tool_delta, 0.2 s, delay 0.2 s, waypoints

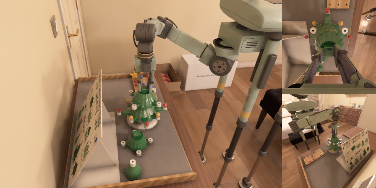R 18 531 782, 0 100 0, 99 0 16, 30. Base. Camera 756, 0 59 81, 100 0 0

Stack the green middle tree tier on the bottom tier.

R521495501500500500491 B500500500
